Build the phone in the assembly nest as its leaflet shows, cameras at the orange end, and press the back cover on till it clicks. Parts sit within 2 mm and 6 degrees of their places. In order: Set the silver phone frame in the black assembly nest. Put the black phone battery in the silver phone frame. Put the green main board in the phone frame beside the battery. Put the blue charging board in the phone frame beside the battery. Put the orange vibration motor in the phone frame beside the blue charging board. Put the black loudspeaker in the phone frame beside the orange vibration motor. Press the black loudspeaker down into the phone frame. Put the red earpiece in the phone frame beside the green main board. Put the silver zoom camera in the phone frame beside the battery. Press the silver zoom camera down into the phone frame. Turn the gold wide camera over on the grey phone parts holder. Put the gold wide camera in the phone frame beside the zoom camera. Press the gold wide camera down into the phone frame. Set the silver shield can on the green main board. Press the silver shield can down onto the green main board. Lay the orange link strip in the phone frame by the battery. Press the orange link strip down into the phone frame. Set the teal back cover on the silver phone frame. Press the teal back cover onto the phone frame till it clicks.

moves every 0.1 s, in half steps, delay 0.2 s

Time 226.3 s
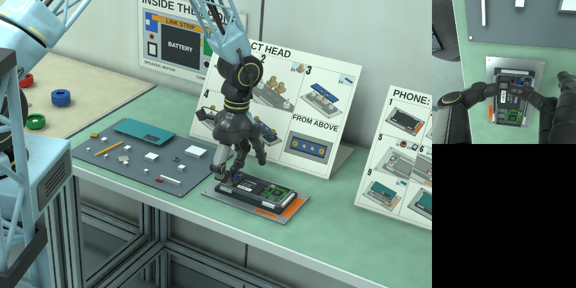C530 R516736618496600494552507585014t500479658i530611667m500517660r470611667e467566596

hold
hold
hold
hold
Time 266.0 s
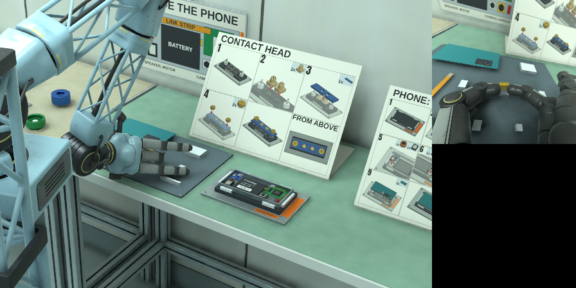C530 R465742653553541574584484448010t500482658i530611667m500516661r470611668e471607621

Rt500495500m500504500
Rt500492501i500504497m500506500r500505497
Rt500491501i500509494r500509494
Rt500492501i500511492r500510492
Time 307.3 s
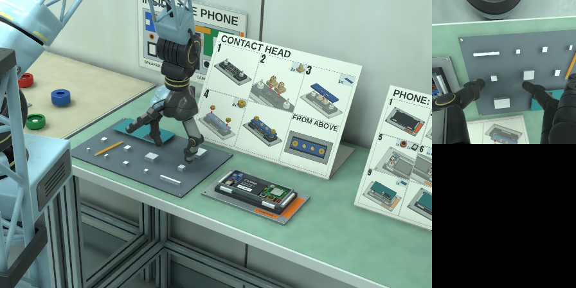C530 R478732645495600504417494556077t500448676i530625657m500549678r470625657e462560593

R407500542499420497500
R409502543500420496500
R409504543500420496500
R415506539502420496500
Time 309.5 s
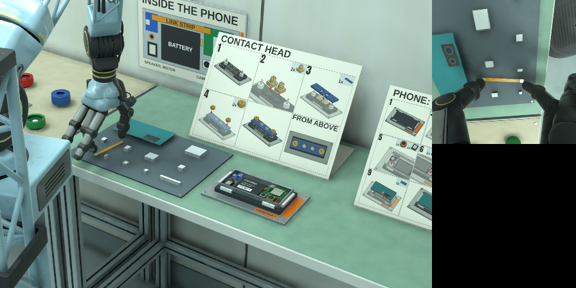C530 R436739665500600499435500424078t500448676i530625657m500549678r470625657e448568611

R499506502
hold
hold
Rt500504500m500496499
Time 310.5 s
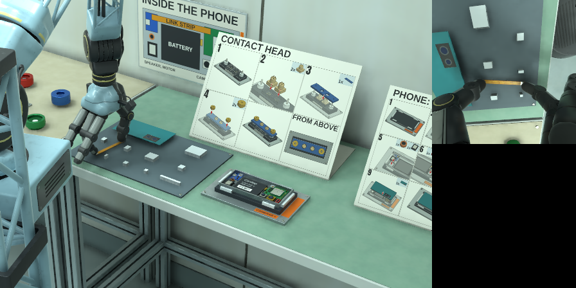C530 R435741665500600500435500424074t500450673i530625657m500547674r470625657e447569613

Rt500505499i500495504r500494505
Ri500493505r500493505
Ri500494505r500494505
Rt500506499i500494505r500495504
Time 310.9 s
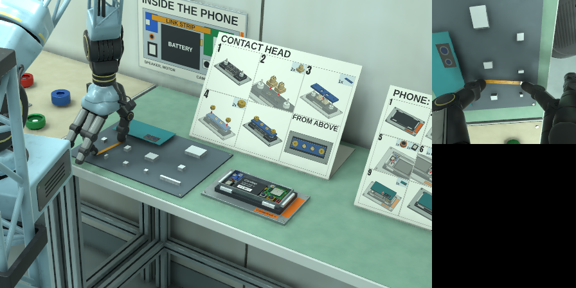C530 R435741665500600500435500424073t500450674i530620661m500547675r470618662e447569613

R501498498i500495503
R501492498i500499500r500499500
R503478499
R503464499i500499500r500499500
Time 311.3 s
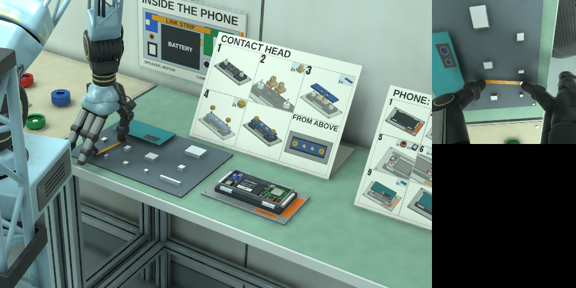C530 R435741665500600500435500424073t500450674i530614666m500547675r470613667e447569613

R517456493500502500500
R540452481500508500500
R567458470500516500500
R587468462500526500500
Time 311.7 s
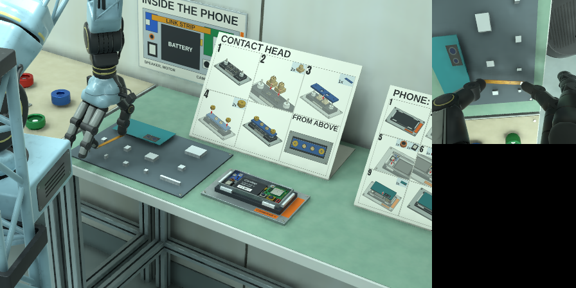C530 R437735664500600500435500424073t500450674i530611667m500547675r470611667e448564608

R600482457500534500500e538480454
R606490455499542502500e538488458
R607498453499544502500e541494462
R607500453500544500500
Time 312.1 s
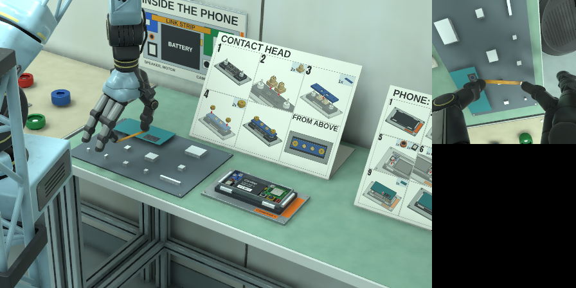C530 R453728657501600500423501436073t500450674i530610667m500547675r470611667e455559598

R605500453501544498500
R604500454501544498500
R606500455500544500500
R607500453500544500500
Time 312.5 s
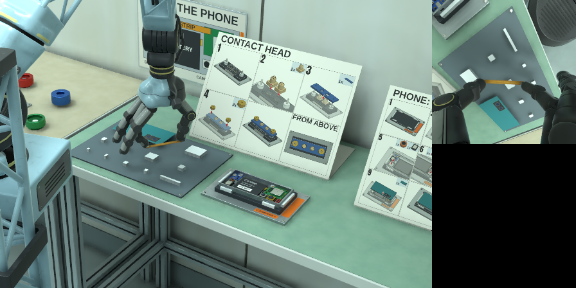C530 R475727647500600500407500464073t500450674i530610667m500547675r470611667e464558590

R607500453500544500500
R604498454498544499500
R604500454498542499500
R606502455501542498500
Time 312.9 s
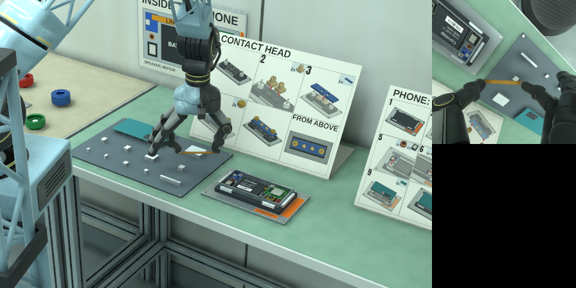C530 R498727638500600500400500496073t500450674i530610667m500547675r470611667e472559582

R599504456501544498500
R585506461500544500500
R569510471500540500500
R555512478501532498500
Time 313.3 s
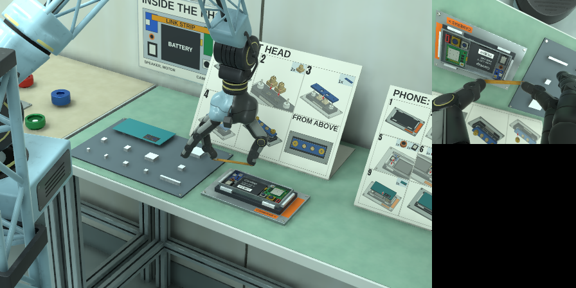C530 R519728629500600500404500527073t500450674i530610667m500547675r470611667e480562576

R535512483501522498500
R518512491501514498500
R506508496
R502504501498502499500
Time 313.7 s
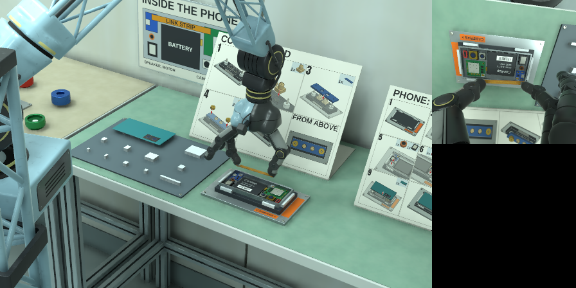C530 R531730624500600500413500549073t500450674i530610667m500547675r470611667e485566575

hold
R499500502500500500500
hold
hold
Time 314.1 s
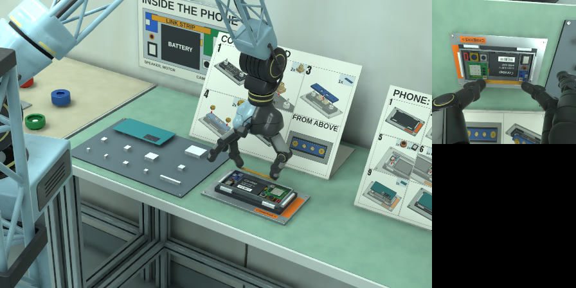C530 R532731623500600500415500552073t500450674i530610667m500547675r470611667e485567576

hold
hold
R500506500
R499514502
R498518504
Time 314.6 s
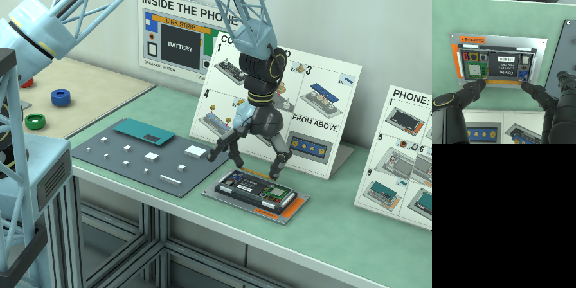C530 R532731623500600500415500552073t500450674i530610667m500547675r470611667e485567575

R499516502
R500512500
R500508500
R500504500
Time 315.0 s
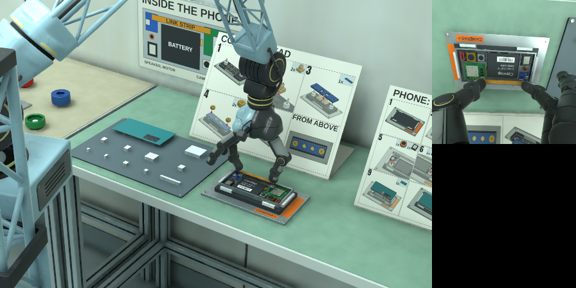C530 R532734624500600500415500552073t500450674i530610667m500547675r470611667e486569577

R500502500t500505500m500494499
Rt500502500m500498500
Rt500500501m500500501
Rt500499502m500501502
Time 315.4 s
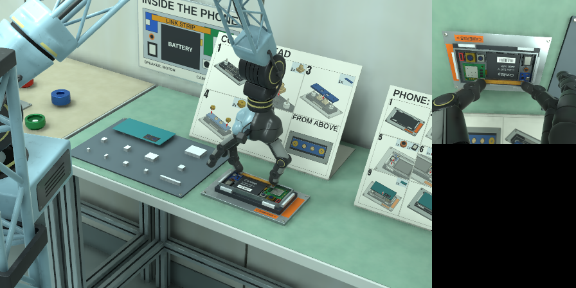C530 R532735624501600500415500552073t500450674i530610667m500547675r470611667e487570577

Rt500498502m500501502
Rm500502502
Rt500497501
Rt500494501m500503501
R500502500t500493501m500503501
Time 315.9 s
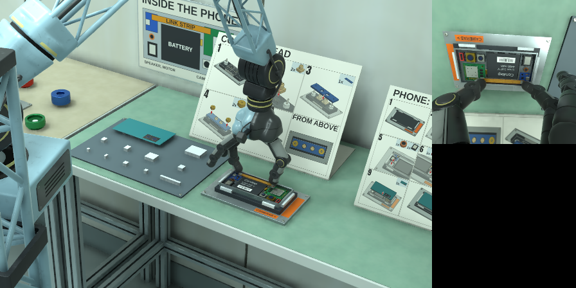C530 R532735624501600500415501552075t500450675i530610667m500548677r470611667e486569577

Rm500503501
Rt500494500m500503500
Rt500501500i500514490m500498500r500514490
Rt500504500i500510493m500494500r500510493
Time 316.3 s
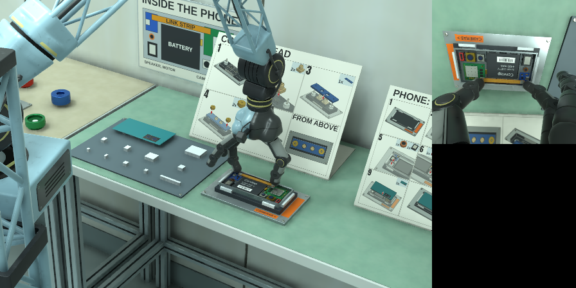C530 R532735624501600500415501552082t500446676i530610667m500551678r470611667e486569578

Ri500504498r500503498
Ri500495504r500496503
Rt500505500i500493505m500497499r500494504
Rt500505500i500497502r500494504
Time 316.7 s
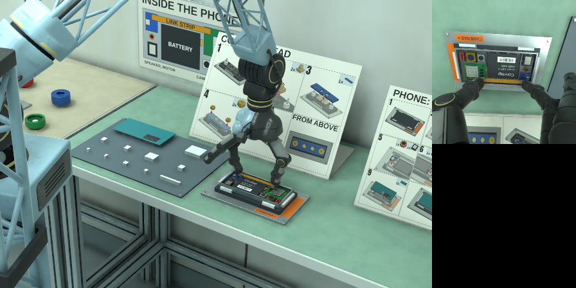C530 R532735624501600500415501552078t500446676i530619662m500547679r470619662e486569577

R497500501t500504500i500498501m500500499r500497502
R497496501i500501499m500499500r500501500
R499492497i500502498m500501500r500503498
R495486487t500499500i500511491m500503501r500511491
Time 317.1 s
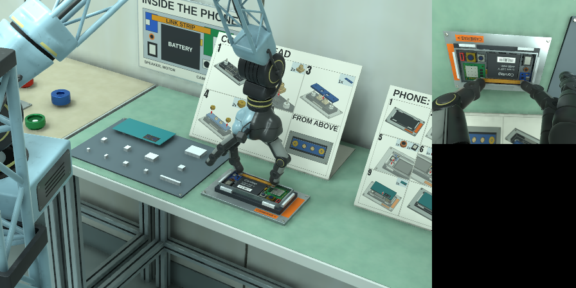C530 R532735624501600500415501552074t500449676i530614666m500546678r470613666e486569577

R486484473i500510492
R480488468m500503500
R488496479
hold
